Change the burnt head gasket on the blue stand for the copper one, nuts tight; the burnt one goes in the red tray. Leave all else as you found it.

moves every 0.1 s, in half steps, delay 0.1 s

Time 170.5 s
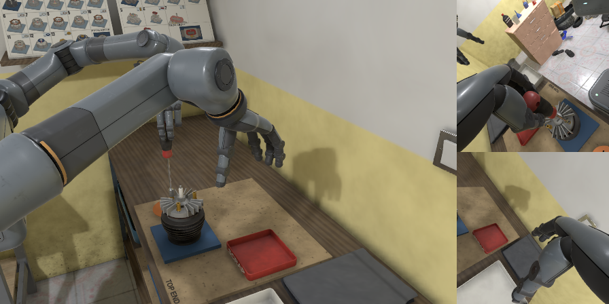C525 R504577403500600500568500573096t517487622i529606623m506607625r482607621e427551322 L455593488501600500500500600031t517478624i526430625m506430625r487460567e376555543

L497498499503460501500t501484496i499509498m500508498
L495500503500410500500r500500497
L493500504500388500500i499511497m500504499r500500497e406466523
L496500502500386500500t503488497i499512497r500500497e411448506
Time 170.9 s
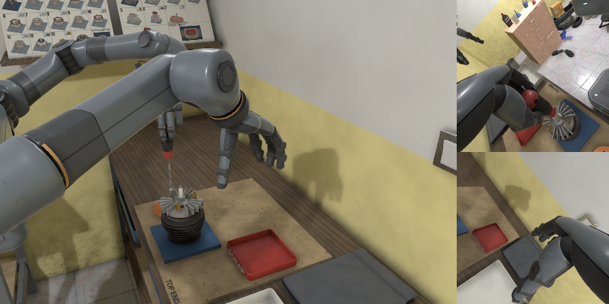C525 R504578403500600500569500573096t517487622i529606623m506607625r482607621e427551322 L455593487500600501479499598024t516473623i526429625m506435623r487460564e372554544

L501500497500394500500r500500497e426432489
L503498496502402499500t503487497i499511498r500500497e445438481
L501498497502408499500
L500500500499408498500r500499498
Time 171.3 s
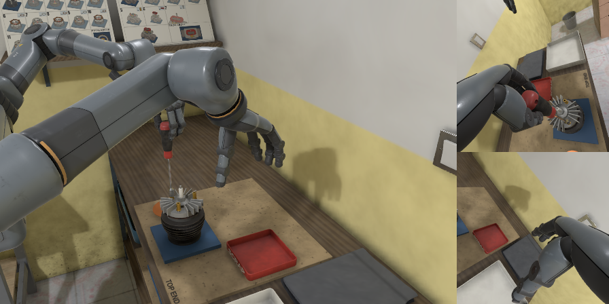C525 R504578403500600500568500573096t517487622i529606623m506607625r482607621e427551322 L455593488499600501416499554024t516473623i526430625m506436623r487460560e356541543

L498500501501408497500
L500500500502402499500e530466475
L501500497502390499500t503486497r500499499
L503500496502382499500e576450447
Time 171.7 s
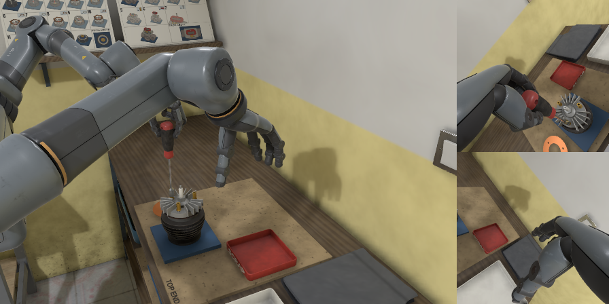C525 R503577404500600500568500573096t517487622i529606623m506607625r482607621e427551322 L455593488499600500401499488024t516473623i526430625m506436623r487459558e357536540

L504500498502378499500
L502498499503378501500e591458423
L500498500503380501500
L500500500503380501500t502493499i499506499m500501500e581480417
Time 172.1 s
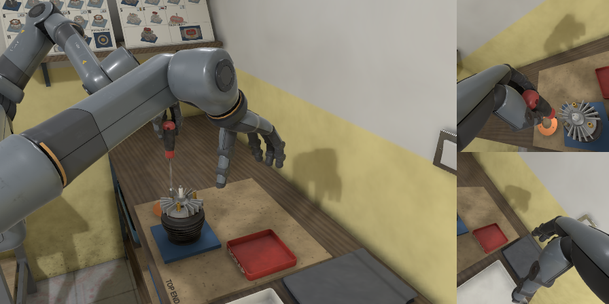C525 R504578403500600500569500573096t517487622i529606623m506607625r482607621e427551322 L455593488500600499447499415024t516473623i526430625m506436623r487458557e374526527

L499500498501380502500t500500499i500501500m500501500e565470400
L499498498501408502500t500501500i500499500m500499500e543472414
L499498498503456501500t500501500i500498500m500498500
L498500501501516502500t500501500i500498500m500497500
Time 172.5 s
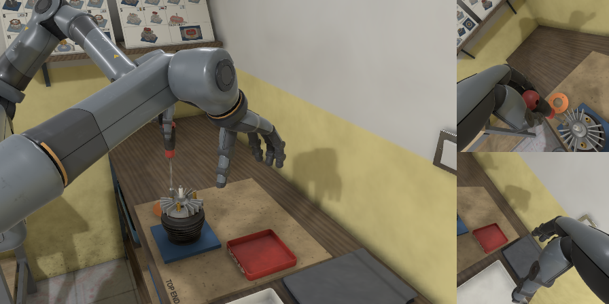C525 R504578403500600500568500573096t517487622i529606623m506607625r482607621e427551322 L455593488501600500526499403026t516475623i526429625m506436623r487458557e387521509

L497500504498572501500t500502500i500497500m500497500
L496500505498606501500t501506500i500496499m500493500r500501504e437496560
L496500502500618500500i500498499m500493501r500502506
L497498499500620500500r500502506
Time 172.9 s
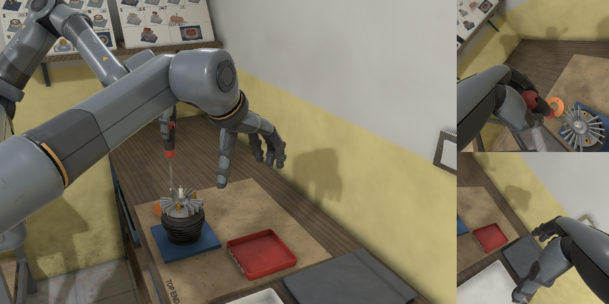C525 R504578403500600500568500573096t517487622i529606623m506607625r482607621e427551322 L455593488500600500485500401033t516478623i526425625m506431623r487458558e381520515

L499500498500620500500m500497501r500501505e415536583
L500502500498620501500r500500504
L500502500498620501500e421550564
L500500500497614499500
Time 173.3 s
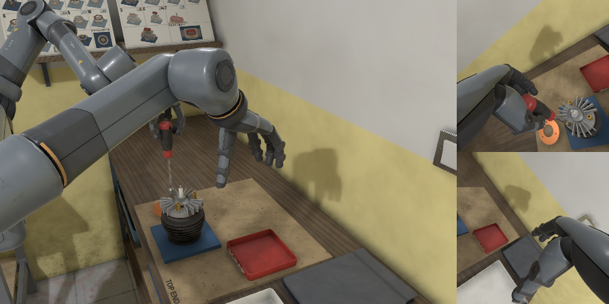C525 R504578403500600500568500573096t517487622i529606623m506607625r482607621e427551322 L455593488499600501414499450040t516481623i526425624m506425624r487460565e364527532

L500498500497602499500
L501498502497592499500
L503500501497588499500
L503500501497586499500e519546524
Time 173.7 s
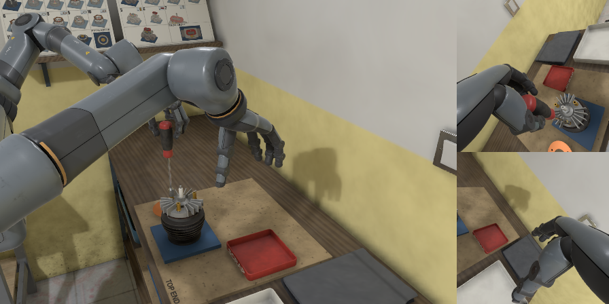C525 R504577403500600500568500573096t517487622i529606623m506607625r482607621e427551322 L454593488500600501403499525040t516481623i526425624m506425624r487460566e354536540

L502500499498588501500e540568529
L501502502499600503500e565582525
L501500502498612501500t500498500i500502500m500502500
L500500500498620501500t500492500i499507500m500508500
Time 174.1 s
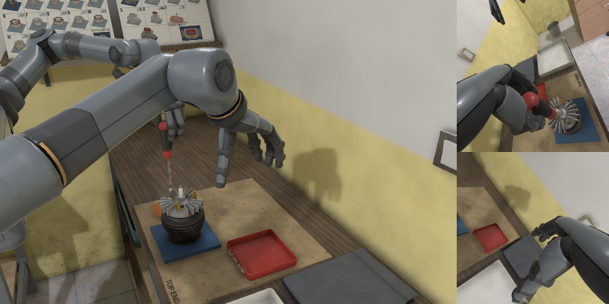C525 R504577403500600500568500573096t517487622i529606623m506607625r482607621e427551322 L455593488500600501441499581040t516481623i526425624m506425624r487460566e362549545

L501500497498614501500t500489500i499511500m500510500
L500500496498572501500t501496500i500501500m500501500
L499500498501516502500t501493498i500502499m500501499r500500498
L496500502503454501500t502487497i500505498m500502498r500500497e464484512
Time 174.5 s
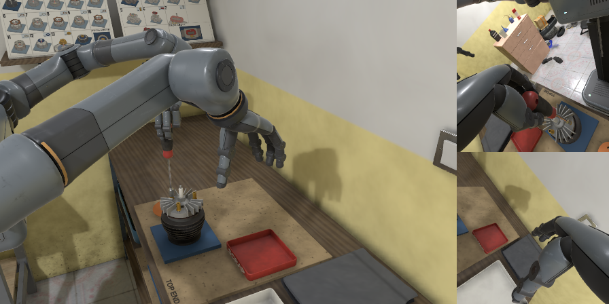C525 R504578403500600500569500573096t517487622i529606623m506607625r482607621e427551322 L455593488501600499511501599028t516476624i526429625m506433624r487460566e379557542

L496500502501406502500i499507498m500504498
L495500503500386500500t501488498i499510499m500505499r500500497e405462521
L498500501500386500500i499511498r500500497e412452508
L501500497500394500500t502488497i499512498m500504499r500500497
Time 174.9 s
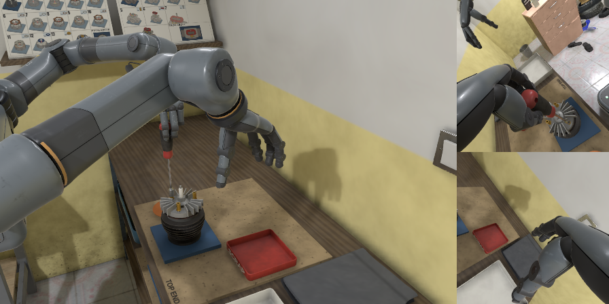C525 R504577403500600500568500573096t517487622i529606623m506607625r482607621e427551322 L455593488500600501457499590024t516472623i526428624m506435623r487460563e367552545

L502500495499402498500t503486497i499512498m500504499r500500497
L501500497501404497500e471470493
L500500500502404499500r500499497
L498500501500404500500
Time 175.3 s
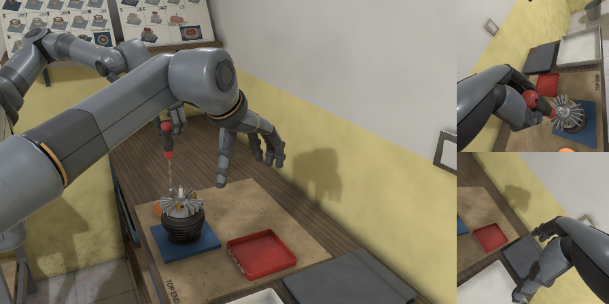C525 R504578403500600500568500573096t517487622i529606623m506607625r482607621e427551322 L455593488500600500407499536024t515473623i526429625m506436623r487460559e356544545

L500502500499396498500
L504500498502386499500t504486496r500499499e567464465
L503500496503380501500
L504500498503378501500e591450432
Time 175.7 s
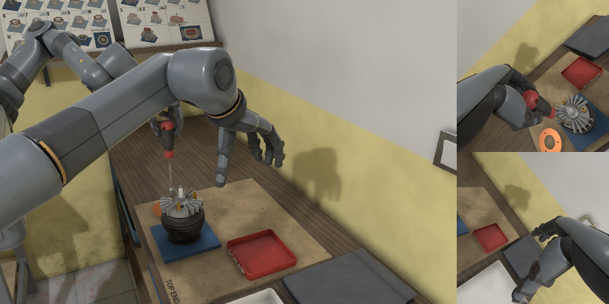C525 R503577403500600500568500573096t517487622i529606623m506607625r482607621e427551322 L455593488500600499408499461024t515473623i526429625m506436623r487459557e364539540

L502500499504378500500e589450419
L500500500504378500500e582462416
L498500501503380501500e567452399
L498502501503384501500e546434376
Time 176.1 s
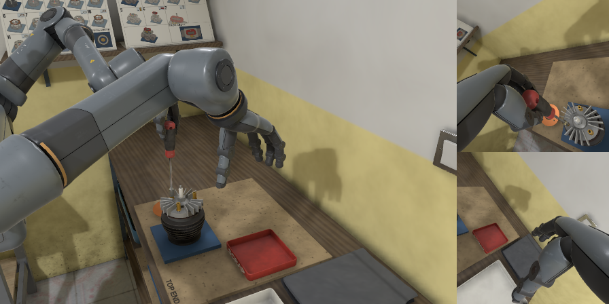C525 R504578403500600500569500573096t517487622i529606623m506607625r482607621e427551322 L455593488500600499474499403024t516473623i526429625m506436623r487458557e382530525

L499500498503418501500e526450403
hold
L499500503500494500500
L498500505
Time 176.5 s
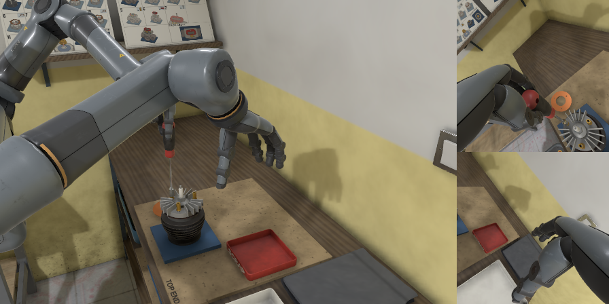C525 R504578402500600500568500573096t517487622i529606623m506607625r482607621e427551322 L455593487500600500531500405024t516473623i526429625m506436623r487458557e388521507

L499500503500500500500t503488497i499510497r500499500
Lt501495499i500504499m500501500e498494492
L502500499500504500500t500501500i500499500m500499500r500501500e493488488
L500500500500540500500t500501500i500499500r500501500e471480501
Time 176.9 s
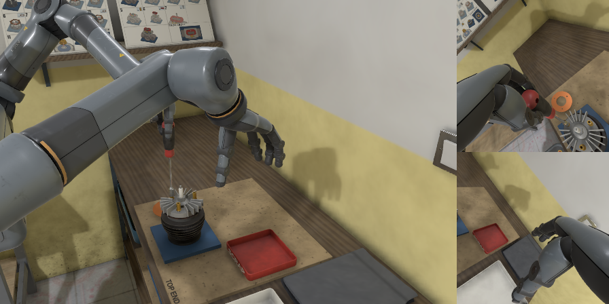C525 R504577403500600500568500573096t517487622i529606623m506607625r482607621e427551322 L455593488500600500531500405024t516473623i526429625m506436623r486457557e388520507

L499500503500586500500t500501500i500498500m500498500
L497500504500612500500t500502500i500498500m500497500
L497500504498618501500t500505500i500496500m500494500
L499500503498620501500t500506500m500492501r500501505
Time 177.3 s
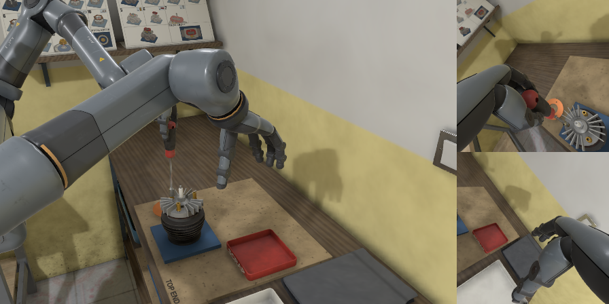C525 R504578403500600500568500573096t517487622i529606623m506607625r482607621e427551322 L455593488500600500479500402029t516475623i526426625m506434623r487458557e378518513

L500500500499620498500t501505500i500499500
L499500498499620498500m500496501r500500506e415550579
L499500498498620501500r500501505
L499500503497608499500r500501504
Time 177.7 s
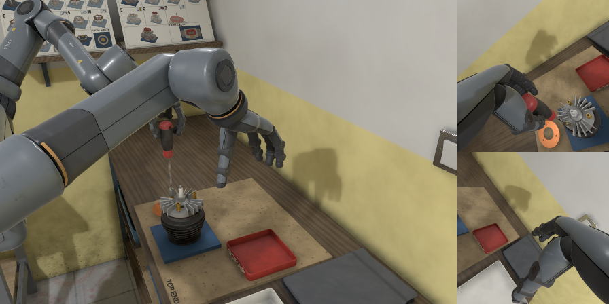C525 R504578403500600500568500573096t517487622i529606623m506607625r482607621e427551322 L455593488500600501410500457040t517481623i526424625m506426624r487459562e361526532

L500500504497596499500e466534529
L503500501497590499500i500501499r500500502
L504498500497588499500e510546527
L502500499498588501500e529568534
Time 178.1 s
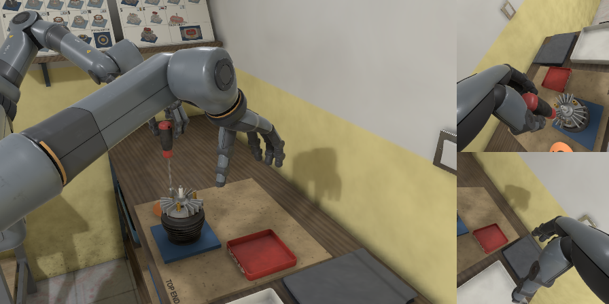C525 R504577403500600500568500573096t517487622i529606623m506607625r482607621e427551322 L455593488500600500405500530040t517481623i526425625m506425624r487460566e354534540

L501502502501594502500e550580530
L501502502498604501500
L500500500496612502500t500496500i500503500m500504500
L499498498498618501500t500490500i499509500m500510500
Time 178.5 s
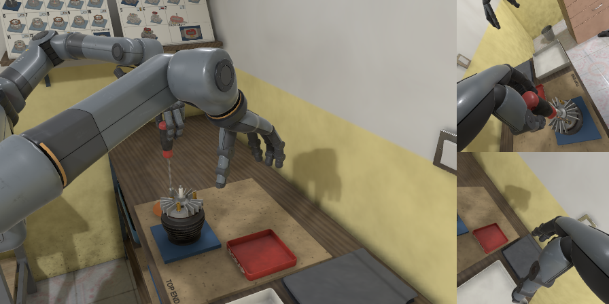C525 R504578403500600500569500573096t517487622i529606623m506607625r482607621e427551322 L455593488500600501447500585040t517482623i526425624m506425624r487460567e363549545

L500500496499602503500t500495500i500505501m500504500
L501500497499556503500t500496499i500501500m500502499r500500499
L498500501501498502500t501491498i500503499m500502498r500500497
L496500502503438501500t501486497i500506498m500505498e446476517
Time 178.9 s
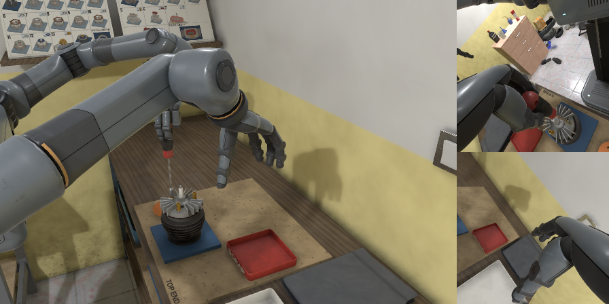C525 R504578403500600500569500573096t517487622i529606623m506607625r482607621e427551322 L455593487500600499512500599029t517476623i526429625m506431624r487460567e380556541

L495500503503398501500t501488498r500500497
L495500503500384500500t502488497i499510498m500505499r500500497
L497500499499388498500i499511498r500500497e415448502
L501500497499398498500t502488497r500500497e433432484
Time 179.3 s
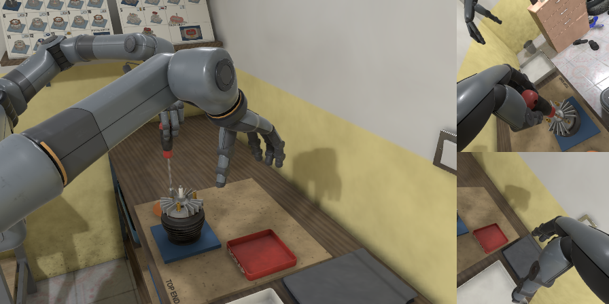C525 R503577403500600500568500573096t517487622i529606623m506607625r482607621e427551322 L455593488500600501451499587024t516472623i526429624m506435623r487460563e365550545

L503500496500406500500r500500497
L501500497500410500500
L500500500502408499500r500499498e497470486
L499500503502406499500
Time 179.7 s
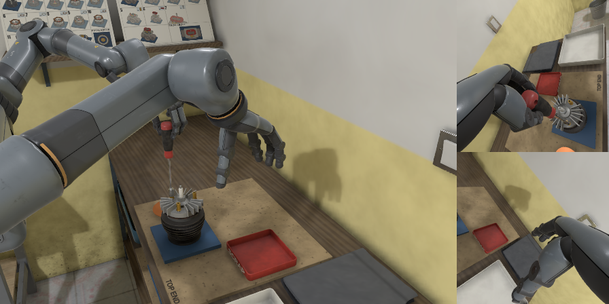C525 R504578403500600500568500573096t517487622i529606623m506607625r482607621e427551322 L455593488499600500406499533024t516473623i526429624m506436623r487460559e355540543

L500500500502398499500
L502500499502386499500t503487497r500499499e564458458
L503500496502380499500
L504500498502380499500e588452427
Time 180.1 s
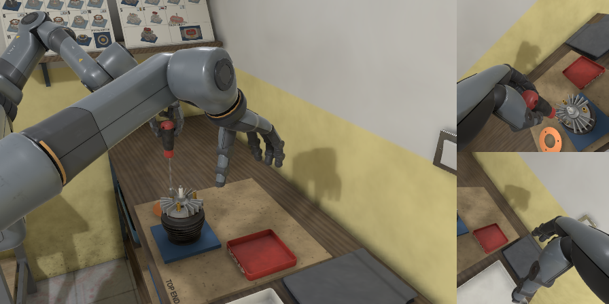C525 R503577403500600500568500573096t517487622i529606623m506607625r482607621e427551322 L454593488499600499409499458024t516473623i526429624m506436623r487459558e362532537

L502500499503378501500r500499499
L500500500503378501500t502490498i499508499m500502500
L500500500504380503500t501496500i500503500m500501500e576480413
L500500500502386504500t500501500i500499500m500499500r500501501e556468400
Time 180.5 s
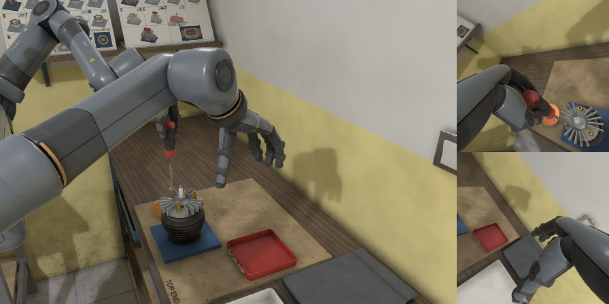C525 R504577403500600500569500573096t517487622i529606623m506607625r482607621e427551322 L455593488501600499476499403024t516473623i526429625m506436623r486457557e380525521

L499500498501426502500t500501500
L498500496503478501500t500501500i500498500m500498500
L496500502500540500500t500502500i500498500m500497500e480494513
L497500504498590501500t500505500i500495500m500494500r500500501
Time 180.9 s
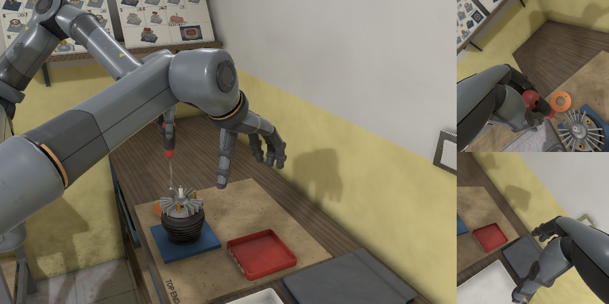C525 R504578403500600500568500573096t517487622i529606623m506607625r482607621e427551322 L455593487500600500529500404028t516475623i526428625m506434623r487458558e388521508

L497498504500614500500t501505500m500493501r500501504
L498498501500618500500t501504500i500499500m500494501r500501505e422512579
L499500498500620500500r500501506
L499502498498620501500r500500505e412540582
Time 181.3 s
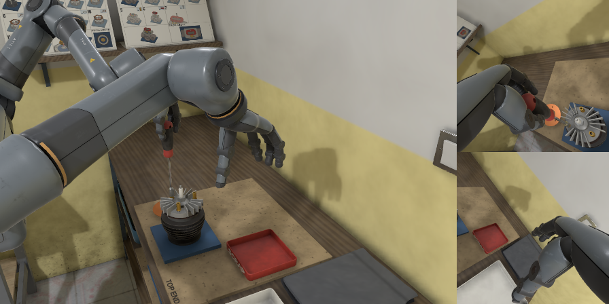C525 R504577403500600500568500573096t517487622i529606623m506607625r482607621e427551322 L455593488500600500456500410038t517480623i526423625m506427624r487459561e375521521

L500502500498622501500t500501500
L499500503497620499500r500500502e423550561
L499498503497608499500
L498500501497596499500
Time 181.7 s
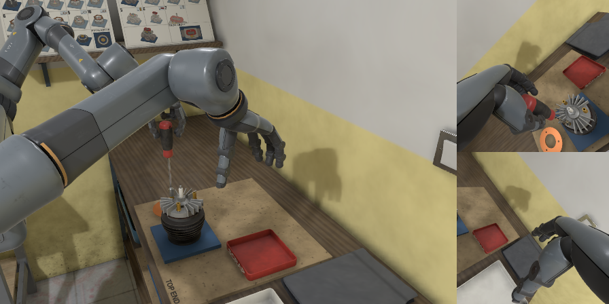C525 R504577403500600500568500573096t517487622i529606623m506607625r482607621e427551322 L455593488499600500402499479039t517481623i526424625m506426624r487459566e358531537

L502500499499590498500
L504498500499586498500e506536520
L503500501498586501500e527556526
L501500502498594501500e551576528
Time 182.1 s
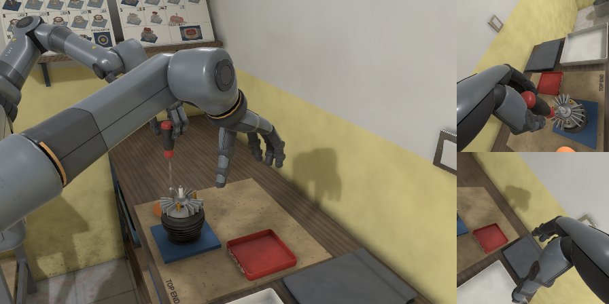C525 R504578403500600500568500573096t517487622i529606623m506607625r482607621e427551322 L455593488500600501411500546040t517481623i526424625m506426624r487460566e355538542

L501500502498606501500e573580518
L501500502498616501500t500495500i499506499m500504500
L500500500498620501500t500490500i499511499m500510500
L500500496499598503500t500497500i500502500m500501500
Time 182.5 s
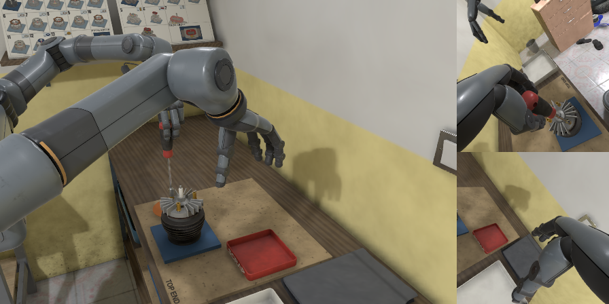C525 R504577403500600500568500573096t517487622i529606623m506607625r482607621e427551322 L455593488501600500468500595038t517480623i526426625m506426624r487460566e369553545

L500500496501550502500t501493499i500502500m500502499r500500498
L497500499501492502500t501488497i500505498m500502498r500500497e494492501
L495500503503432501500t501487497i499507498m500505498e440476520
L496500505502396499500t501488497i499510498m500505499r500500497
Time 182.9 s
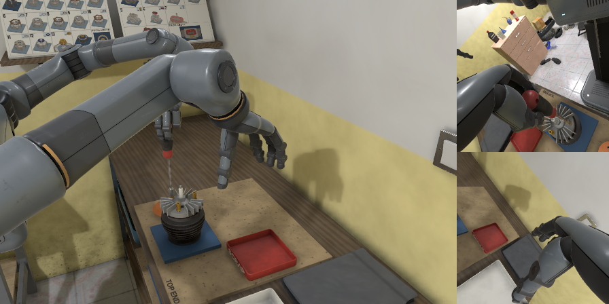C525 R504578403500600500569500573096t517487622i529606623m506607625r482607621e427551322 L455593487500600500506500600027t517474623i526429625m506432623r487460565e379557542

L496500502500384500500r500500497e407462517
L499500498500388500500t503489498i499511498m500503500r500500497e418450503
L501500497500396500500t503488498i499511498r500500497
L501500497501404497500t503487497i499512498
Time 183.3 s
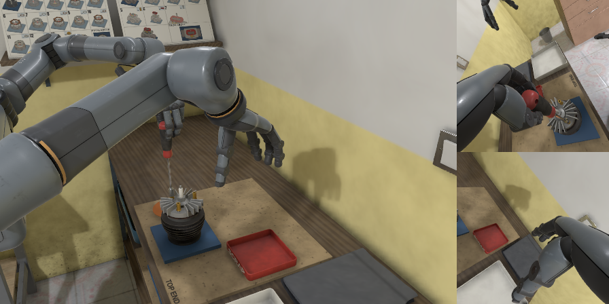C525 R503577404500600500568500573096t517487622i529606623m506607625r482607621e427551322 L455593488499600501433499574024t516473623i526429624m506436623r487460561e361548546

L502500499501406497500t503486497m500503500r500499497
L500500500500404500500
L500500500500400500500e527472483
L501502497502392499500m500502499r500499499
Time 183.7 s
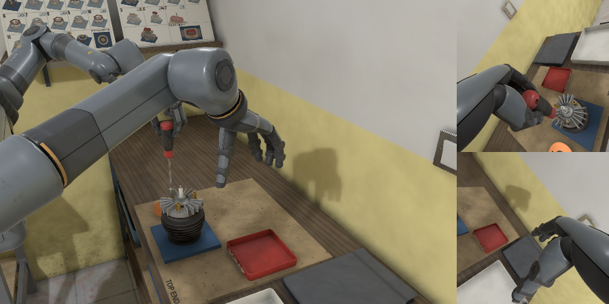C525 R504577403500600500568500573096t517487622i529606623m506607625r482607621e427551322 L455593488499600500401499512023t516473623i526430625m506437623r487459558e356543544

L503502496504382498500
L504500498503380501500e590458444
L502500499503380501500e590448426
L500500500503378501500e586454419
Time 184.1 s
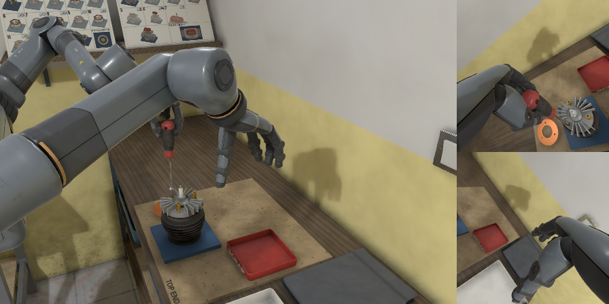C525 R504577403500600500569500573096t517487622i529606623m506607625r482607621e427551322 L455593488500600499425499434023t516473623i526430625m506437623r487458557e370536536

L500500500503378501500e578460412
L500502500504380503500e560444387
L500500500504394503500e537438381
L499498498504438500500
